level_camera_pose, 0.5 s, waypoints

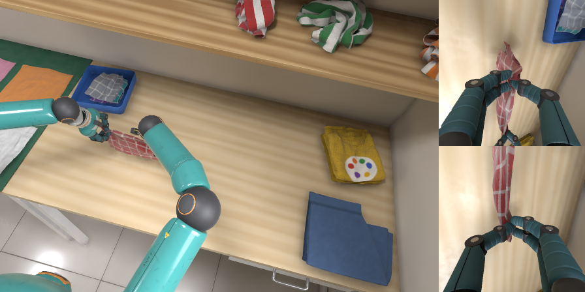R -149 908 572, -1 93 37, 18 -36 92, 0, tips 0 -4 142, 12 6 144, -12 7 145. L -348 905 620, 17 92 35, 20 -38 90, 0, tips 0 5 142, 12 -7 144, -12 -6 144. Base. Camera 1842, 5 84 53, 100 -6 0
R463727393499593537518464592000t500500500i500500500m500500500 L413726405517592535520462590000t500500500i500500500m500500500 B500500500

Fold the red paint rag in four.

R462731392499592540518461590000t500520488i500483491m500483491 L413731403518591538519459589000t500480487i500517492m500517491
